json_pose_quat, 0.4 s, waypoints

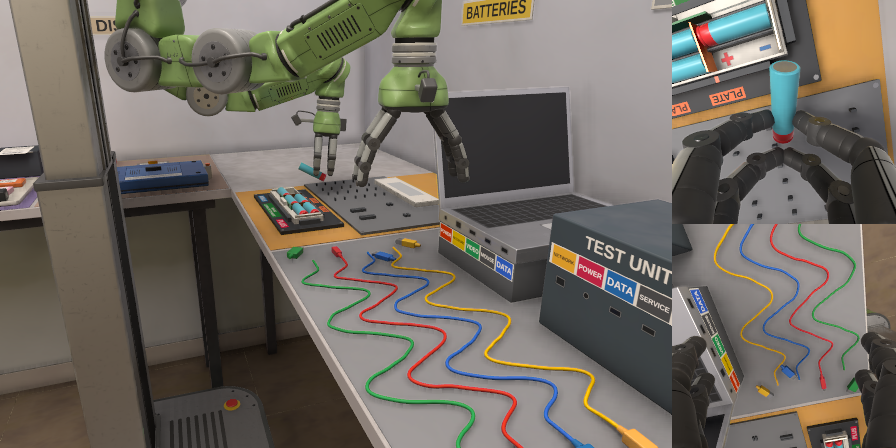R 392 -470 185, 0 0 -100, -98 19 0, 126, tips 18 -74 147, 18 74 147, -18 74 147, -18 -74 147. L 430 110 62, -12 -6 -99, 25 96 -9, 13, tips 18 14 146, 18 -15 146, -18 -5 146, -18 5 146. Base. Camera 70 -1122 356, 29 90 -33, 95 -31 -1
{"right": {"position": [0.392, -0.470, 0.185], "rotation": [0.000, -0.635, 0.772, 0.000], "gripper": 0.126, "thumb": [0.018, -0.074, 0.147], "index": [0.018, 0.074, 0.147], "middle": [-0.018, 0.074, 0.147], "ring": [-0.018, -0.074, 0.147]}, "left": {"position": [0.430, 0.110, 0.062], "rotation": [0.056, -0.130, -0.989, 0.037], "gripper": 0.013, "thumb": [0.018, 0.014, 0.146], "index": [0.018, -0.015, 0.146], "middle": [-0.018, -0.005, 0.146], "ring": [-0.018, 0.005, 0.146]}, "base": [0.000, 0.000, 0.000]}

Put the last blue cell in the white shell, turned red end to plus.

{"left": {"position": [0.375, 0.076, 0.061], "rotation": [0.010, -0.508, -0.846, 0.164], "gripper": 0.000, "thumb": [0.018, -0.001, 0.139], "index": [0.018, 0.007, 0.136], "middle": [-0.018, 0.015, 0.134], "ring": [-0.018, -0.015, 0.134]}}
